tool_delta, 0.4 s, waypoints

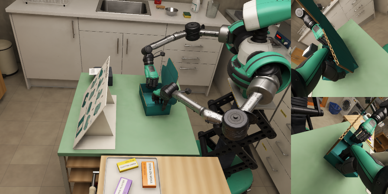R 119 833 1222, 1 100 0, 37 -1 -93, 4, tips 14 37 124, 20 57 125, 3 55 125, -13 52 122, -28 54 110. L 164 821 1029, -2 100 7, 19 7 -98, 42, tips 15 -19 125, 21 -75 125, 4 -77 126, -12 -75 121, -28 -78 109. Base. Camera 1683, 5 60 80, 100 -9 0

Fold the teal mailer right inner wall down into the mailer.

R500500500500500500496t498527487i500483493m501495497r501496498l500500500 L499500505488500500499t500500500i500500500m500502500r500500500l500501500 B500500500
